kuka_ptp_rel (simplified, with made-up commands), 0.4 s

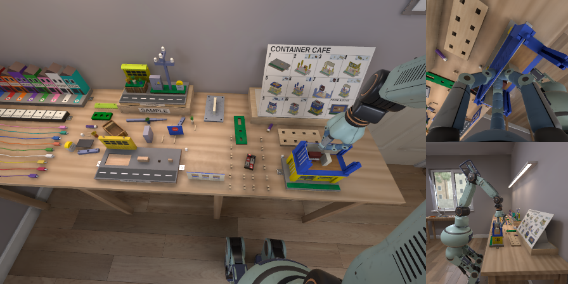R joints 22 10 116 7 41 153, 382 -153 925, 6 -1 -100, -100 0 -6, 1, tips 0 -10 147, 6 5 145, -5 5 146. Torso joints 214. Base. Camera 45 213 1448, 54 2 -84, 4 -100 0

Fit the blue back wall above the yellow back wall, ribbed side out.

PTP_REL {A1 0.00, A2 -0.05, A3 0.05, A4 0.01, A5 -0.02, A6 -0.01}
GRIP(16.6)
SET_thumb({thumb_x 0.0, thumb_y -14.3, thumb_z 1.8})
SET_index({index_x 13.2, index_y 6.8, index_z 3.7})
SET_middle({middle_x -14.2, middle_y 7.8, middle_z 3.7})
